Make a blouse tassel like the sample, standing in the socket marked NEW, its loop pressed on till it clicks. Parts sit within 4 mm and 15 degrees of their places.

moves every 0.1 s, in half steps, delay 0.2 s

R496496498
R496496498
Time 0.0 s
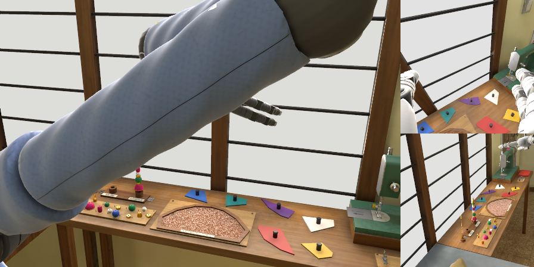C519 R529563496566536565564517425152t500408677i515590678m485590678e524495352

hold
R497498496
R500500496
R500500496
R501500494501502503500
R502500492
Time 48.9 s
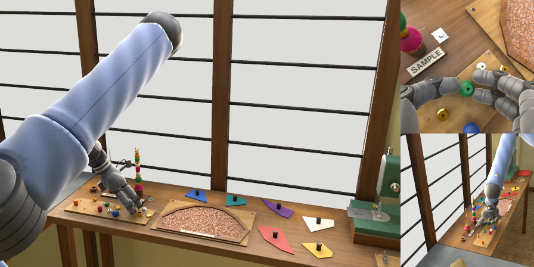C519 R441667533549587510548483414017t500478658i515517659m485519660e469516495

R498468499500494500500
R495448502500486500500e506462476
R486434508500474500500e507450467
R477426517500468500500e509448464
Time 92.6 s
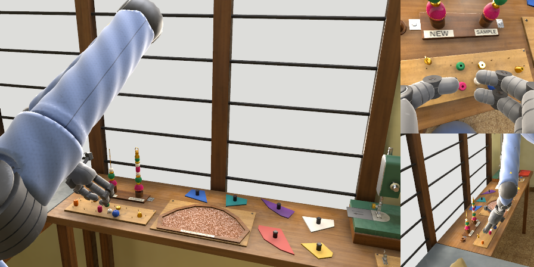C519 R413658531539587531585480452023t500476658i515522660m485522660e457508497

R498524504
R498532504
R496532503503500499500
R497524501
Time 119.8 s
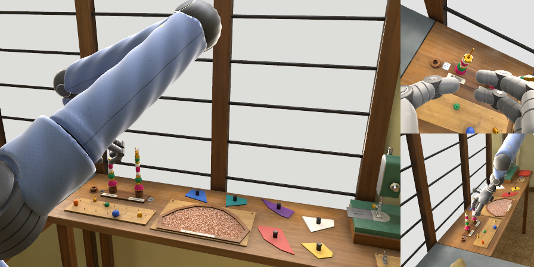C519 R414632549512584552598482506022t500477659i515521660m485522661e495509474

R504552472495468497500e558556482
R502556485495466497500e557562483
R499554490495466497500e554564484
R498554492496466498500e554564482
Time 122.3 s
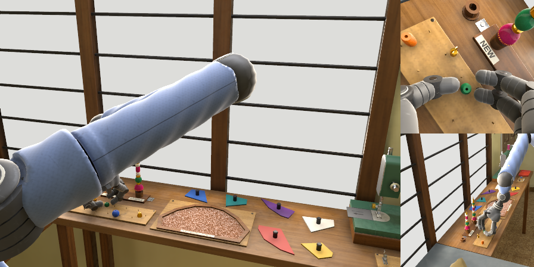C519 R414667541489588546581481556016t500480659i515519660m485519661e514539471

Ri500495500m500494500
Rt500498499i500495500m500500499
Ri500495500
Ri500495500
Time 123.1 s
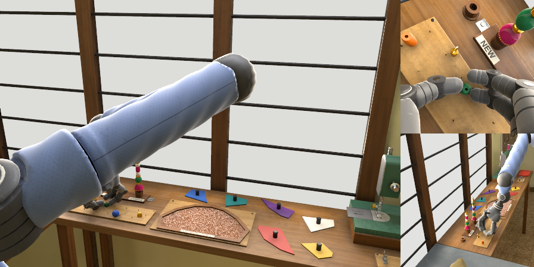C519 R414667540489588546581481556006t500483658i515509660m485514660e514539471

Rt500502499i500498500m500498499
hold
R498486499500502500500t500503499i500498500m500497499
R498466499500504500500
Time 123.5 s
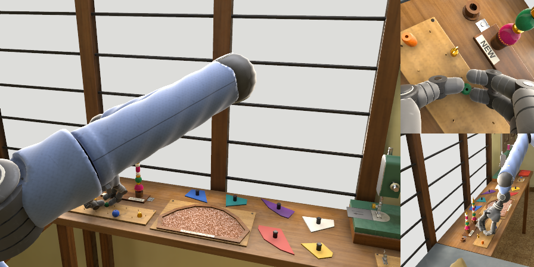C519 R414667540489588546581481556005t500484659i515508660m485514660e514539471

R497438501500512500500t500503498
R497414505500522500500e472432496
R496400511498528499500e462416499
R497394519499532497500e457414499
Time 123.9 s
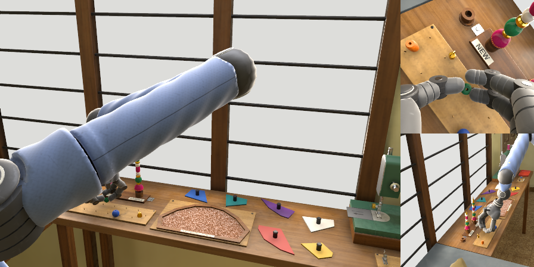C519 R414660541491588547583481552003t500484659i515506660m485514660e513534470

R499394527499532497500e453420499
R499396531499532497500e451424498
R498402540498534499500e448432503
R497416551500536500500e442446514
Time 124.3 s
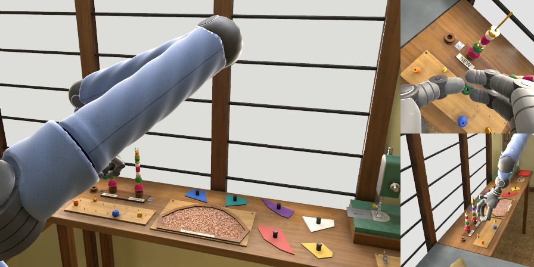C519 R414636546503588547593481530003t500484659i515506660m485514660e501512470

R496440557501532498500
R497470551499524497500
R498490533501514498500
R499496513
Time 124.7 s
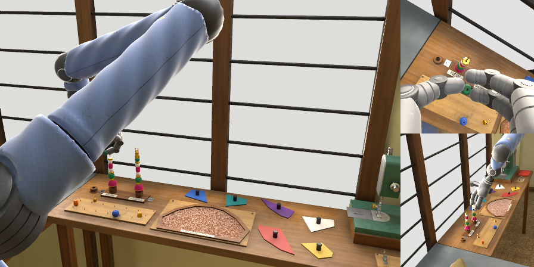C519 R415621557514588545598481507003t500484659i515506660m485514660e490503474

hold
hold
hold
R496498516504500502500
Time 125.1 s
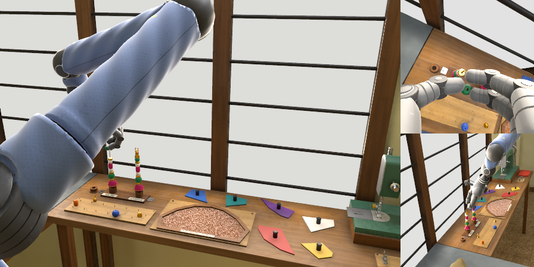C519 R415620560516588545598481503003t500484659i515506660m485514660e489503475

R495496529508500507500
R497496535509500509500
R497496530509500509500
R496500516506500506500
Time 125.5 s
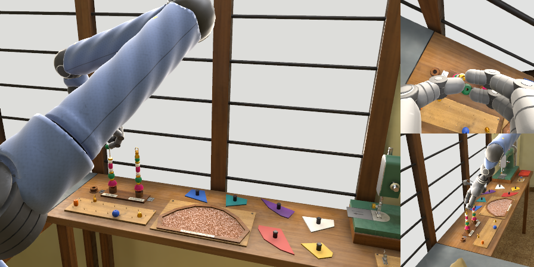C519 R414620563514587547598482503003t500484659i515506660m485514660e490505475

R495504504
R496508498
R496512498
R498514499e503508504
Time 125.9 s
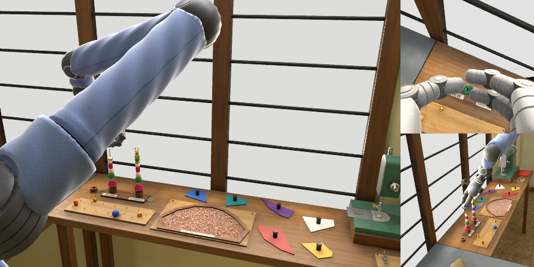C519 R414621568511586550599487502003t500484659i515506660m485514660e492508475

R498516499
R497522496
R496526498
R498526499
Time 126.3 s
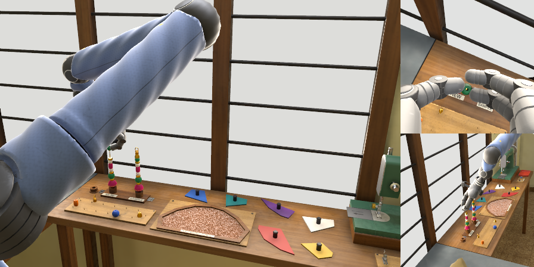C519 R414625568511586550599487502003t500484659i515506660m485514660e492510476

R496520498
R496510498
hold
hold
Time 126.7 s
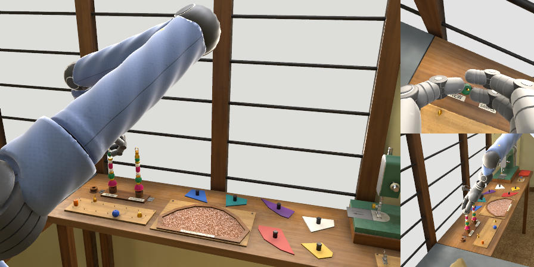C519 R414630568510586550599487502003t500484659i515506660m485514660e492513478

hold
Rt500501499m500498499
Rt500501500m500499500
Rt500498500i500502500m500502500
Rt500497500i500503500m500503500
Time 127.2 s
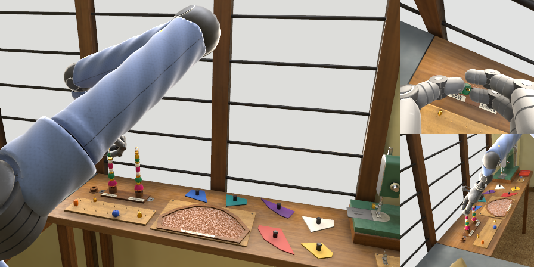C519 R414630568510586550599487502003t500484659i515506660m485514660e492513478

Rt500496500i500505500m500505500
Rt500493500i500514500m500508500
Rt500495500m500504500
hold
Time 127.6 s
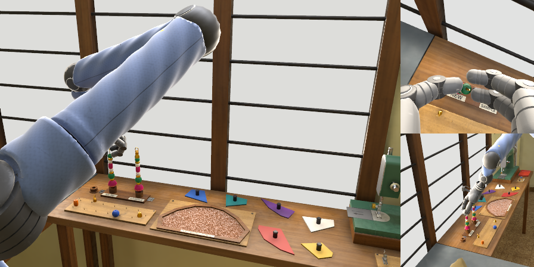C519 R414630568510586550599487502011t500480659i515510659m485518660e492513478

hold
hold
R498494487t500501500
R498490467
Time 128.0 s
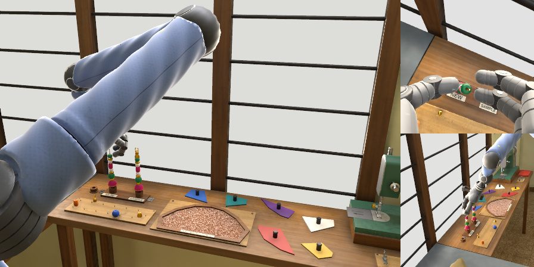C519 R414630568510586550599487502023t500476659i515521660m485522660e492513478

R505490441500502500500
R517500423498508499500e522488473
R534516418496514498500e519492478
R547538423494520499500e518508487
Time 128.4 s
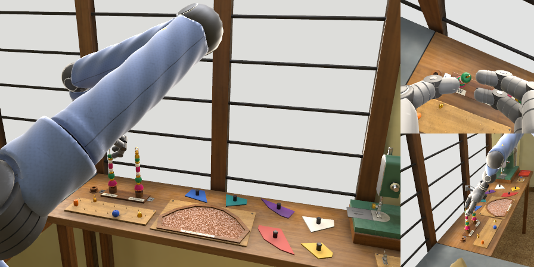C519 R415629559511586550599487501022t500477659i515521660m485521660e495510474

R557552433492526498500e522518494
R562558438492526498500e519526499
R561558440492526498500e521526500
R561558440492528498500e520530502
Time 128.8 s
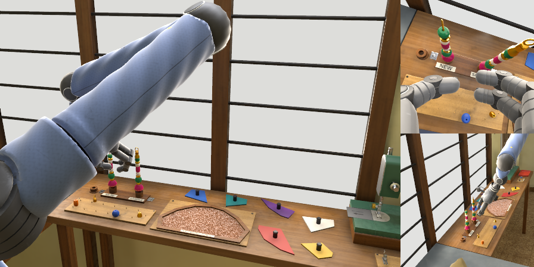C519 R427638543519587545598486486022t500477659i515521660m485521660e500513472

R561558440492528498500e521532500
R558554445493526496500e520532502
R548546454495520497500e519528499
R535534465495516497500
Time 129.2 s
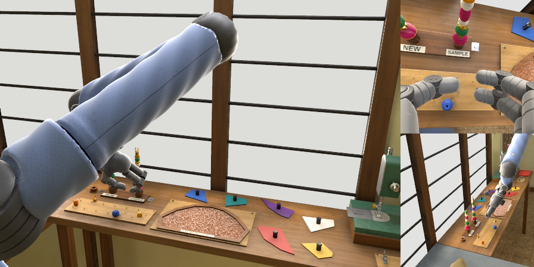C519 R441651530527589536593484467022t500477659i515521660m485521660e504519472

R519518478496510498500
R506506489
hold
R498496499
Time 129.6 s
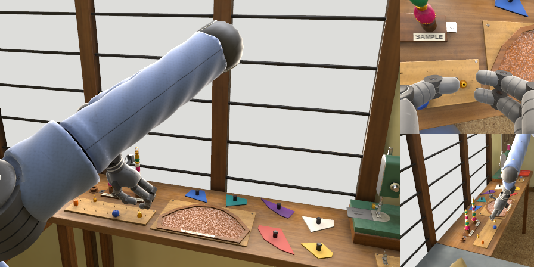C519 R447658524532590531589482459022t500477659i515521660m485521660e505521471

hold
hold
R496512503
R494524503
R495532502
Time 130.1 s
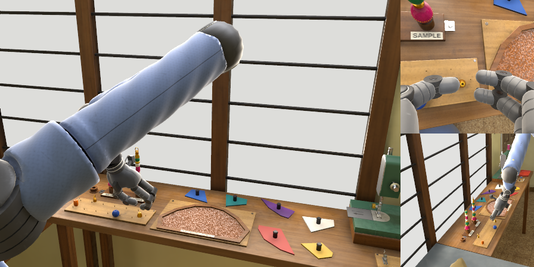C519 R448659524532590530589482459022t500477659i515521660m485521660e505522472

R496530500500500500500
R496524498
R498514499
R498506499
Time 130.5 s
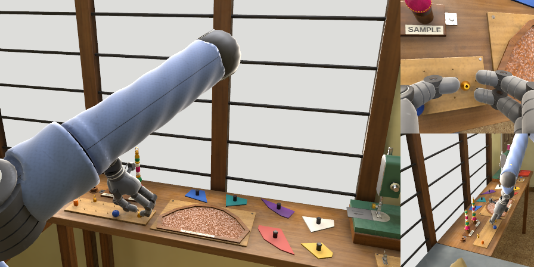C519 R447665524532590530589482459022t500477659i515521660m485521660e505526475

hold
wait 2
Rt500505500i500496501m500495500
hold
Rt500504500i500495501m500495500
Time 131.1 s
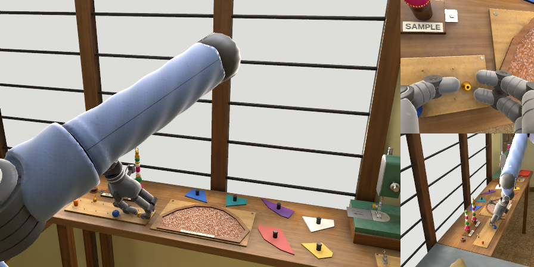C519 R447667524532590530589482459022t500477659i515521660m485521660e505528476

Rt500503500i500495500m500495500
Rt500503500i500494500m500495500
Rt500504500i500494500m500495500
Rt500499500i500494500m500499500
